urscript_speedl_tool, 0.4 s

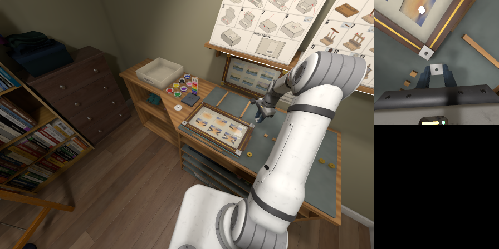R 430 627 538, 0 100 -1, -10 1 100, 28. Base. Camera 1526, 0 78 62, 100 0 0

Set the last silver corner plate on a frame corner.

speedl(in_tool([0.230, 0.164, -0.013, -0.01, 0.00, -0.79]), a=5)
rq_move(211)
set_base([0.000, 0.000, 0.000])
